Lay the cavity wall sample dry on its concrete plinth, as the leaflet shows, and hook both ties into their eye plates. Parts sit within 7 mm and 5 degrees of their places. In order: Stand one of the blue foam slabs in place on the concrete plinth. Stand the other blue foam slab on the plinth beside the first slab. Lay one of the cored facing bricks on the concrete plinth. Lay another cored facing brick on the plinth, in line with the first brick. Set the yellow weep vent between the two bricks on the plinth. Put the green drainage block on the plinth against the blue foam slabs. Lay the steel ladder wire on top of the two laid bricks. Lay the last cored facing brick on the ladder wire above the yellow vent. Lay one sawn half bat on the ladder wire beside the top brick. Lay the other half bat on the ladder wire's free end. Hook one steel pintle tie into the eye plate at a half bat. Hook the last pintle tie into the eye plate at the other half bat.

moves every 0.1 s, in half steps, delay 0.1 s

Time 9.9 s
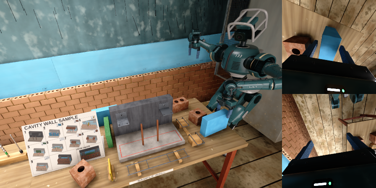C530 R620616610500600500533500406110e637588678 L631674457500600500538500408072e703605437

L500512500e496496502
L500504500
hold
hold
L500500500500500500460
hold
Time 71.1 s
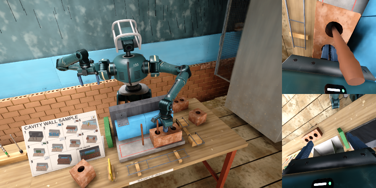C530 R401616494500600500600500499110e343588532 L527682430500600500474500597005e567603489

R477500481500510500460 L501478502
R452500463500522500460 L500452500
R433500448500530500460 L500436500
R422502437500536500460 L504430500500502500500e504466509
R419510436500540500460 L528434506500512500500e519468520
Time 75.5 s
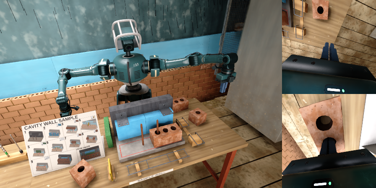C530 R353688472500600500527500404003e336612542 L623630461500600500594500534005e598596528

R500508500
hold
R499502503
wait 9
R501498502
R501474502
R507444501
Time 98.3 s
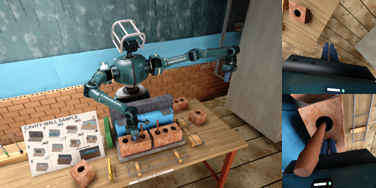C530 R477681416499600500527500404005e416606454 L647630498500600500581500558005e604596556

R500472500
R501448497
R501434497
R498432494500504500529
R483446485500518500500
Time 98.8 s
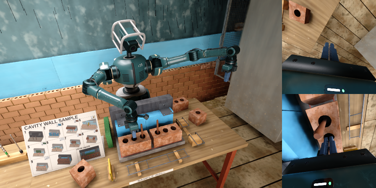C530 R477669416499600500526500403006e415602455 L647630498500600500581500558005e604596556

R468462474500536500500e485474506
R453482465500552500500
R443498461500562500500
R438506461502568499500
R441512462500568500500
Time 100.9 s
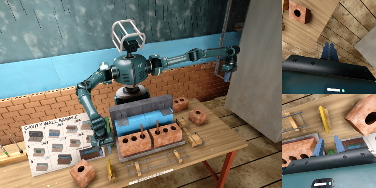C530 R439675390500600500403500474034e404606456 L647630498500600500581500559005e604596556

R510538498
R506544498
R502540499
R503532501
R500522500
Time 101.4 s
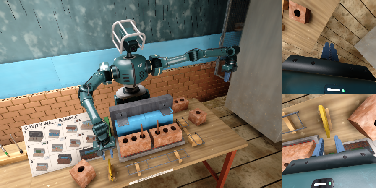C530 R440684390500600500404500474034e407611455 L647630498500600500581500558005e604596556

R499510498
R500504500
hold
hold
hold
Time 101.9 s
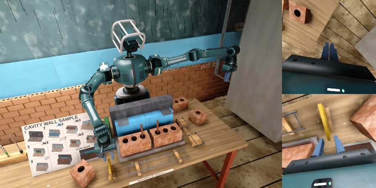C530 R440687390500600500404500474034e408613455 L647630498500600500581500558005e604596556

R500500500500500500466
hold
hold
hold
hold
hold
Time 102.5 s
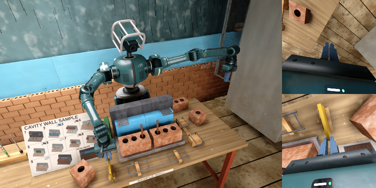C530 R440687390500600500404500474008e407613455 L647630498500600500581500559005e604596556

hold
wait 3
R500472500
R501442502
R510420509e491450504
R524414521e493444505
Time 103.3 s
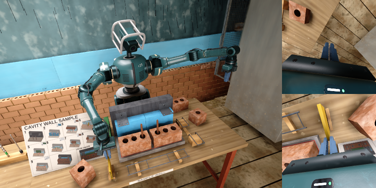C530 R440681390500600500404500474007e406609455 L647630498500600500581500558005e604596556

R536414530e494446507
R546420537e498450510
R549420540502500499500
R549422540
R549422540
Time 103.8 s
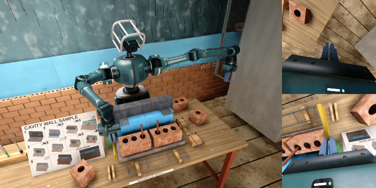C530 R451657399500600500404500474007e405594457 L647630498500600500581500558005e604596556

R550424542
R553428545
R557434548
R563442552
R568450554
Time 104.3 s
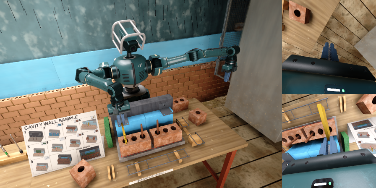C530 R465637411500600500404500474007e409583460 L647630498500600500581500559005e604596556

R572464559
R575478562e541474511
R575496562
R573516561
R565544553
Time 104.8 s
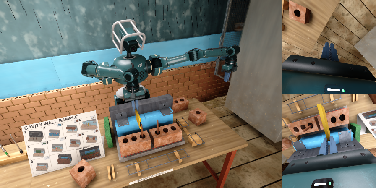C530 R485629427499600500404499474007e420576463 L647630498500600500581500558005e604596556

R553568543
R533586527
R516590513
R507578506
R501556502
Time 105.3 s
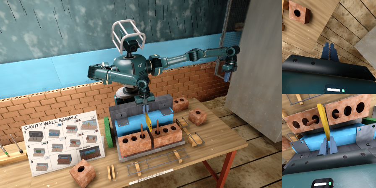C530 R498648437499600500403499474007e428583461 L647630498500600500581500559005e604596556

R501530502
R500508500
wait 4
R500500500
hold
hold
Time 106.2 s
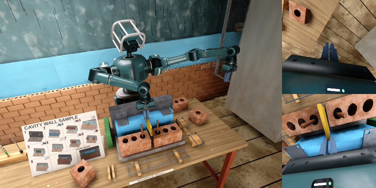C530 R498656437500600500404500474007e428586460 L647630498500600500581500558005e604596556

R500510500
R500518500501500497500
R500522500
R499522498
R499530498e506508498
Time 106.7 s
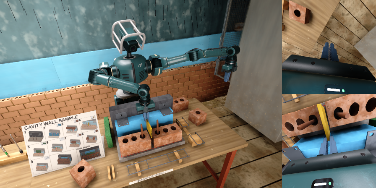C530 R498659437501600500403501474007e427588459 L647630498500600500581500558005e604596556

R502540499
R500548500
R499552498
R500550500
R500546500
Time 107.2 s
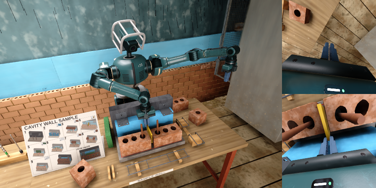C530 R498672437501600500404501474007e429593458 L647630498500600500581500558005e604596556

R500538500
R500526500
R500512500
hold
hold
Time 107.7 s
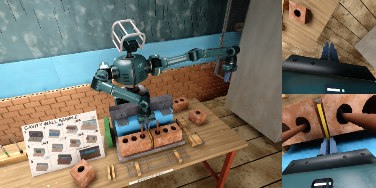C530 R498679437501600500404501474007e430597457 L647630498500600500581500559005e604596556

R500500500500500500510
R500500500500500500509
hold
hold
R499498507
R494496518
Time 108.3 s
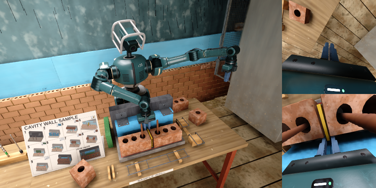C530 R498679437501600500404501474016e430597457 L647630498500600500581500559005e604596556

R500496522
R515498515
R520502502
R515502489
R508502482
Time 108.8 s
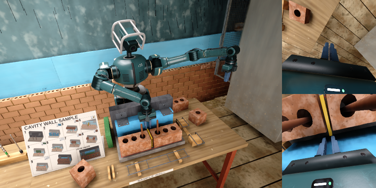C530 R500679440501600500404501474016e432596457 L647630498500600500581500559005e604596556

R506500482
R504500488
hold
hold
hold
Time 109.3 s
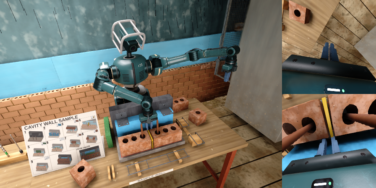C530 R501679437501600500404501474016e433598457 L647630498500600500581500558005e604596556

R500478504
R500454506500500500540
R500428504
R501408502
R500398500
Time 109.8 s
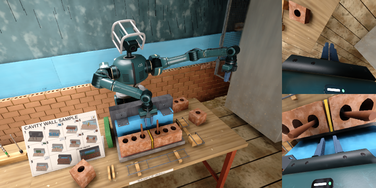C530 R501667438501600500404501474031e432593458 L647630498500600500581500559005e604596556

R494398500500496500500e485448517
R475406508500482500500
R453416517500464500500
R429440523500448500500
R416462526499438503500
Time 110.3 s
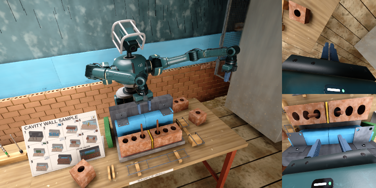C530 R494641441502600500411501455056e424580462 L647630498500600500581500558005e604596556

R410470529499434503500
R411472530500432500500
R409472531500432500500
R408472529501432502500e413504525
R410472529501432502500
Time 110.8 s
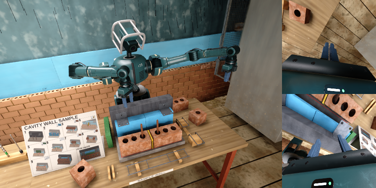C530 R469632449501600500455500411056e398579465 L647630498500600500581500558005e604596556

R411472530501432502500
R409474531501432502500
R411474530501434502500
R416480528499434503500
R422490526499432503500e438528539
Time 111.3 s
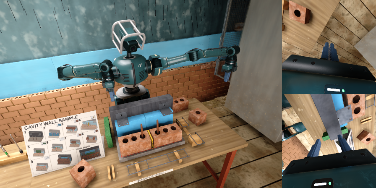C530 R444625457501600500518500402056e375584474 L647630498500600500581500558005e604596556

R431504522501432502500e444530538
R440516518500432500500e452534535
R452530514500432500500
R460544512501432502500
R472560510501434502500
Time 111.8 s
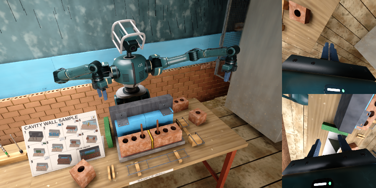C530 R427629463501600500575500433056e359593485 L647630498500600500581500558005e604596556

R481570506498434501500
R489582505498432501500
R496592502500432500500
R500594500500434500500
R500590500498438501500e495520504
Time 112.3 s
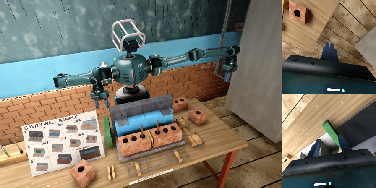C530 R424651464500600500600500492056e354604489 L647630498500600500581500559005e604596556

R500572500498450501500
R500548500500466500500
R500524500500482500500
R500508500
hold
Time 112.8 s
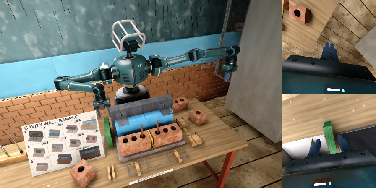C530 R424666464500600500596500526056e353608489 L647630498500600500581500559005e604596556

hold
R500498500
hold
hold
hold
R501520497
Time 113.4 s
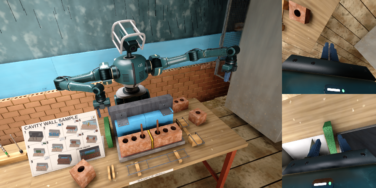C530 R424666464500600500597500526056e353608489 L647630498500600500581500558005e604596556

R502538495501498497500
R500540496
R499536498500500500500
R500530500
R500522500
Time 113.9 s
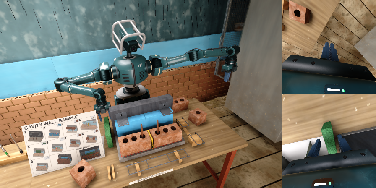C530 R424675464500600500596500527056e354610489 L647630498500600500581500558005e604596556

R500512500
hold
hold
R500500500500500500460
R500500500500500500460
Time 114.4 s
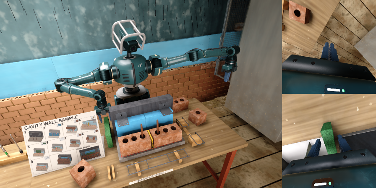C530 R424677463500600500596500527055e354611488 L647630498500600500581500559005e604596556

R500500500500500500460
R500500500500500500460
hold
hold
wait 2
R500474500
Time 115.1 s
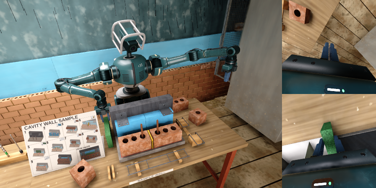C530 R424677463500600500596500527033e354611488 L647630498500600500581500559005e604596556

R500446500
R500426500
R500412500e498472505
R500400500
R500394500
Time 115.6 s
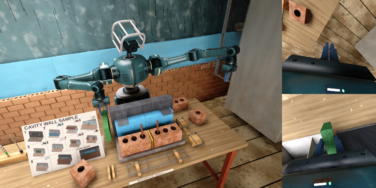C530 R424658463501600500596499527033e353607489 L647630498500600500581500559005e604596556

R500394500
R500392500
R502392499
R502392499e519456488
R499394498e521454489
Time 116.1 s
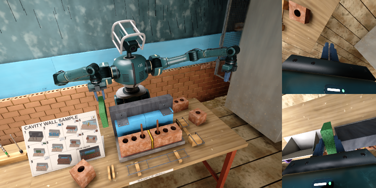C530 R424628464501600500596499527033e356598487 L647630498500600500581500558005e604596555

R500400500e523458488
R500420500e520464492
R500444500e512464504
R499472498e505476507
hold
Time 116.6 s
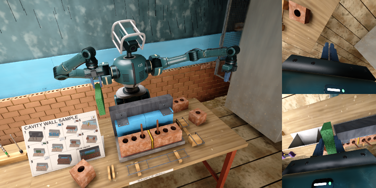C530 R424606464501600500596499527033e361587486 L647630498500600500581500558005e604596556

hold
hold
hold
R530500494500514500500
R559500486500530500500
R578500480500540500500
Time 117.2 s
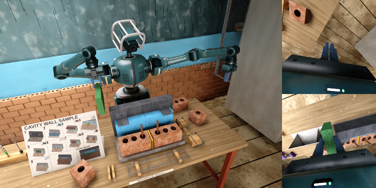C530 R426606463501600500597499523033e363585485 L647630498500600500581500558005e604596556

R589500478500544500500e564456467
R591500480500546500500e570456471
R593500479499546498500e574460474
R593500479499546498500
R591500480499546498500
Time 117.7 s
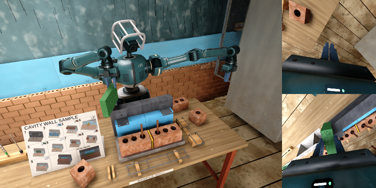C530 R450606457500600501598501481033e381573476 L647630498500600500581500559005e604596556

R590500478499546498500
R590500478499546498500
R593500479499546498500e588476492
R593500479499546498500e592476498
R590498478500546500500
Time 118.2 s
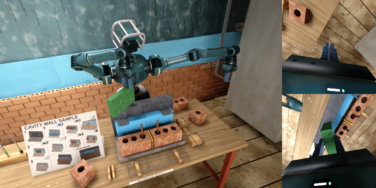C530 R475606451500600500580500440033e405566471 L647630498500600500581500558005e604596556

R590498478500546500500
R592500477499546498500
R590504478497546499500
R589520478497544499500
R581542482499540498500
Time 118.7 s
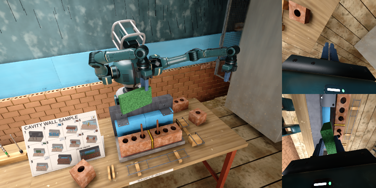C530 R501606445500600500546500411033e432566472 L647630498500600500581500559005e604596556

R553572487500528500500
R525592492500514500500
R507584497e495522483
R500560500
R498530501
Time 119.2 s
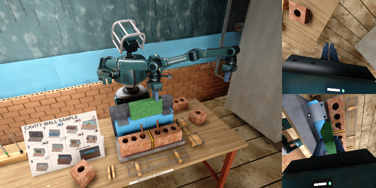C530 R513625442500600500526500403033e444574470 L647630498500600500581500558005e604596556

hold
hold
R500500500
hold
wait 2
R502516499501498502500
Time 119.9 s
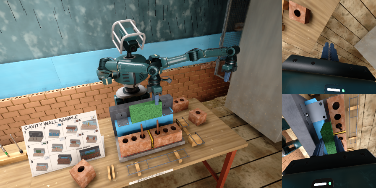C530 R513629442500600500526500403033e443575469 L647630498500600500581500559005e604596556

R502532499502498504500
R502540499503498503500
R500542500
R500544500503500501500
R500544500504502500500
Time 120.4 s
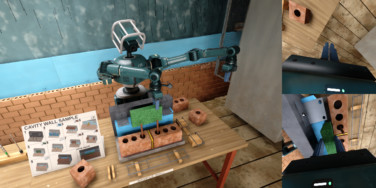C530 R514639442498600502528503404033e444579467 L647630498500600500581500559005e604596556

R500538500
R497530499503500501500
R499516498
hold
hold
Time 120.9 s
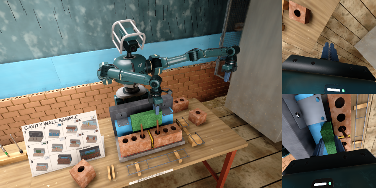C530 R513647442498600505527505404033e445584465 L647630498500600500581500559005e604596556

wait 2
R502514499501500502500
R503530497503500503500
R502536495505500502500
R501534497504500500500
R501534497504500500500
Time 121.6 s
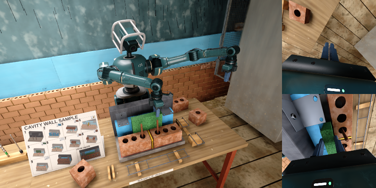C530 R514651441496600507527507404033e447587464 L647630498500600500581500559005e604596556

R499534498
R500532500
R499530503
R498530505497500499500e499504498
R498530505e497502499
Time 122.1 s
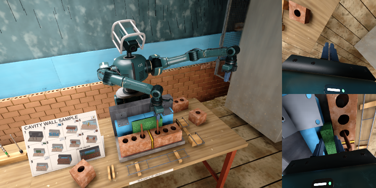C530 R514661441496600509527510404033e448593463 L647630498500600500581500558005e604596556

R497526503497500499500
R497524503497500499500
R500518504
hold
hold
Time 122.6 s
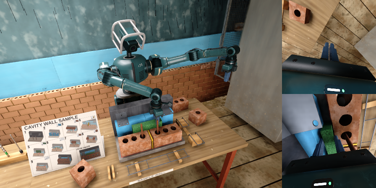C530 R513667441497600507527507404033e447594462 L647630498500600500581500558005e604596556

hold
hold
hold
R500504500500500500510
R501500497500500500505
R502484495
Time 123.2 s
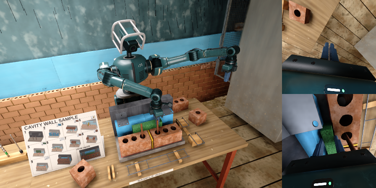C530 R514668441497600507527507404034e447594462 L647630498500600500581500559005e604596556

R501464497
R502434495498500501500
R500418494498500501540
R486416488500504500540
R465428478500512500540
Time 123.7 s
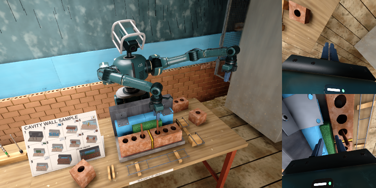C530 R514655440497600506527507404040e447588464 L647630498500600500581500559005e604596556

R438458465498520501532
R417488456498528501500e431476490
R409500453498530501500
R408500451497530499500
R408500451497530499500
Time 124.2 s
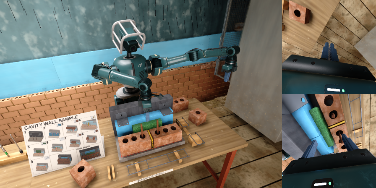C530 R496645430498600505507505400081e431581462 L647630498500600500581500558005e604596556

R408500451498530501500
R408500451498530501500
R408500451496530502500
R408500451496528502500e448496506
R408500451498530501500
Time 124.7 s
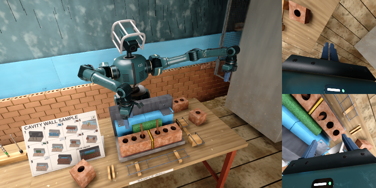C530 R471645417500600503478502403081e412581461 L647630498500600500581500559005e604596556

R411500452497530499500
R414500455496528502500e452520500
R433500463498522501500
R453502474498514501500
R478500488498508501500
